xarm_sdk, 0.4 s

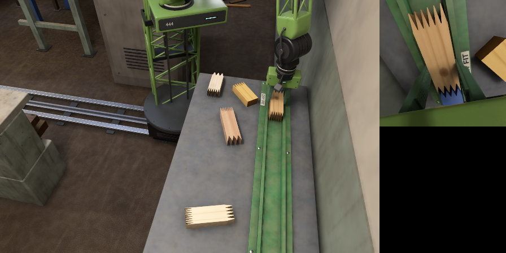R 726 225 30, 0 0 -100, -47 -88 0, 47. Base. Camera 1419 -310 793, -64 17 -74, 27 96 -1
arm.set_servo_cartesian([726.0, 225.4, 30.0, 179.9, 0.0, -27.9])
arm.set_gripper_position(384)
base.move(0.0, 0.0, 0.0)

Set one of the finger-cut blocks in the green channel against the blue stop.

arm.set_servo_cartesian([710.0, 233.4, 27.8, 179.9, 0.0, -27.9])
arm.set_gripper_position(270)
base.move(-0.1, -0.1, 0.0)
